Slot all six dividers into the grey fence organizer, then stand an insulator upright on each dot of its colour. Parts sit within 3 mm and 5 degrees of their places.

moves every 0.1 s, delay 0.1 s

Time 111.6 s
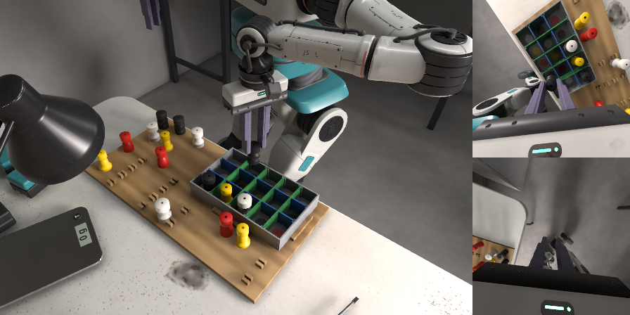C544 R432619527500600500547500588023e432570600 L507640405500600500411500454029e575570374

L500508500
L500516499
L500522499
L500525500
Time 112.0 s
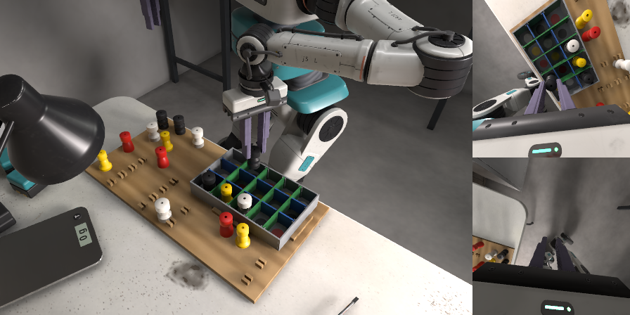C544 R432619527500600500547500588023e432570600 L507644404500600500411500454029e575570374

L500523500
L500519500500500500510
L500511500
L500505500
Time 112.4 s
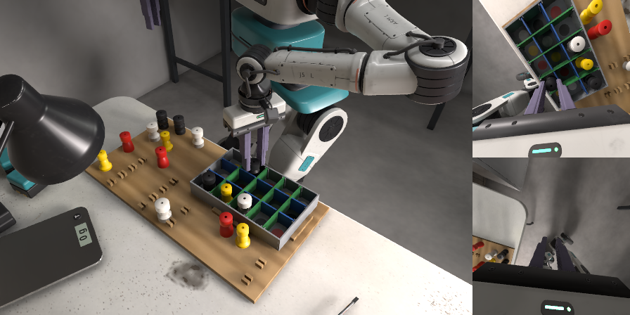C544 R432619527500600500547500588023e432570600 L507654404501600500411501454029e574572374

hold
hold
hold
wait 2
L500489500
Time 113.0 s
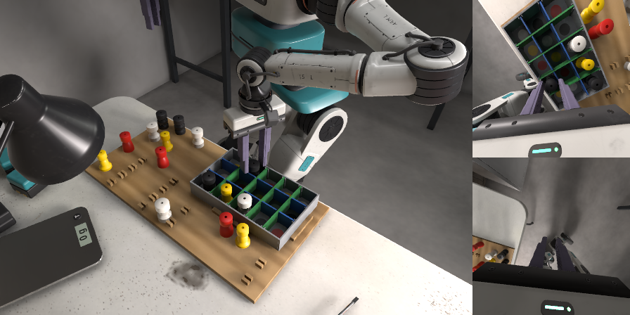C544 R432619527500600500547500588023e432570600 L507654404500600500411500454039e574573374

L499480501
L494482505e494494497
L488489511500500500503e481494494
L477493521e463494493
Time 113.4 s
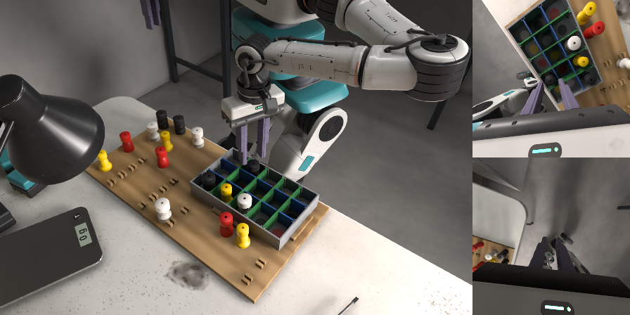C544 R432619527500600500547500588023e432570600 L505648406500600500411500454039e573571373

L468494529e445494493
L462495533
L461498535
L461500536
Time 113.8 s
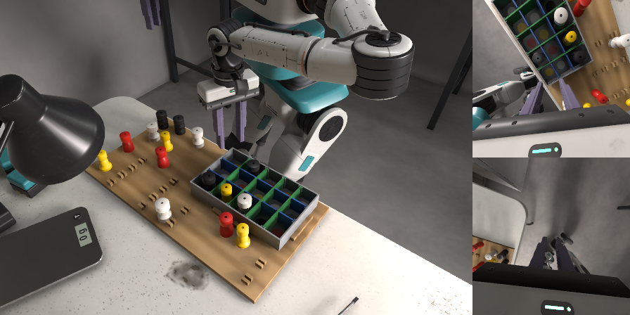C544 R432619527500600500547500588023e432570600 L491645419501600500411500454042e551569371

L462502536
L465503533e449498515
L470505527e458501516
L478506519e473504512
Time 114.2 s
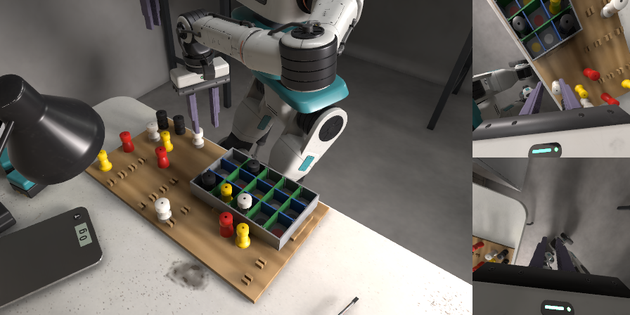C544 R432619527500600500547500588023e432569600 L475646434501600500411501454042e525568376

L487507512e485504507
L494507505
L498506501
hold
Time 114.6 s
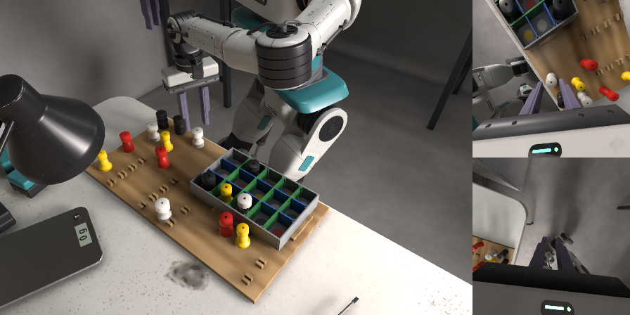C544 R432619527500600500547500588023e432570600 L470649438501600500411501454042e516570380

hold
hold
L500505499
L500509499
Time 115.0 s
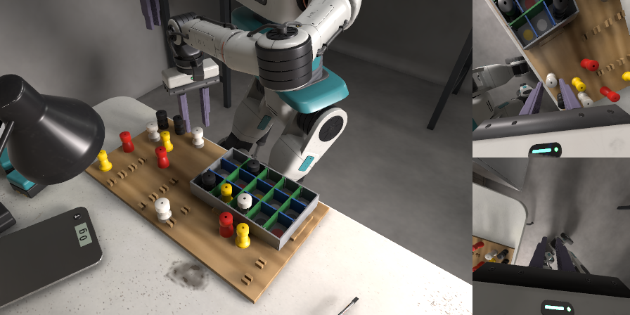C544 R432619527500600500547500588023e432570600 L470650438500600500411500454042e516571380

L501511500
L501511500500500500460
L500509500500500500460
L499505500500500500460
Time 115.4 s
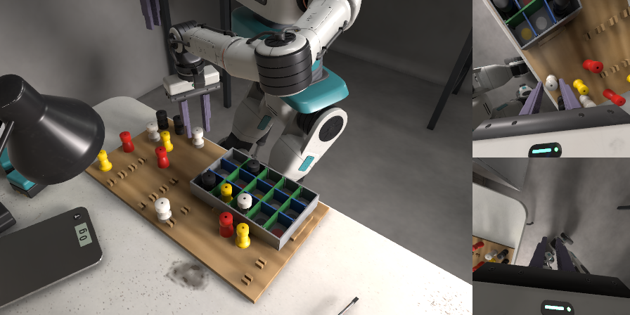C544 R432619527500600500547500588023e432570600 L470655438500600500411500454042e516573380

hold
L500500500500500500463
hold
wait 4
L500490500
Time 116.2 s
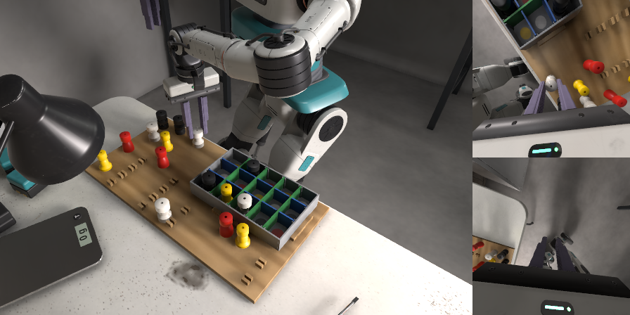C544 R432619527500600500547500588023e432570600 L470656438500600500411500454030e516574380

L500478500
L500465500
L501459499
L504469493500501500500
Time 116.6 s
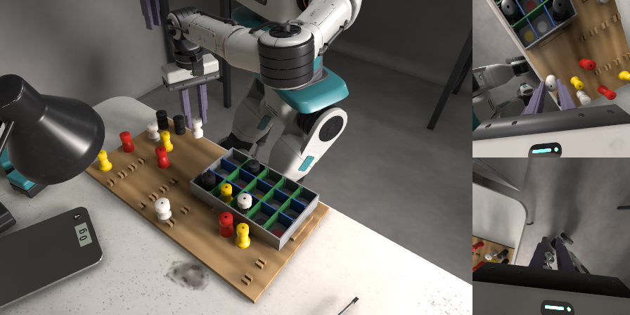C544 R432619527500600500547500588023e432570600 L470644438500600500411500454030e517570380

L508484486500502500500e516490493
L515491473500503500500e530493488
L521493462500504500500
L525496456500505500500
